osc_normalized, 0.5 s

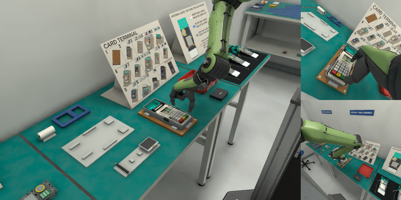R 151 -458 897, 0 0 -100, 4 -100 0, 38, tips 15 10 125, 15 83 125, 6 44 75, -10 40 66. Base. Camera 804 -78 1443, -63 -52 -57, -64 77 0

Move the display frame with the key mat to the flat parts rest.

[-0.007, 0.005, 0.005, 0.008, 0.003, -0.015, 0.19, 0.000, 0.000, 0.000, 0.000, 0.000, 0.000, 0.000, 0.000, 0.000, 0.000, 0.000, 0.000, 0.000, 0.000, 0.000]
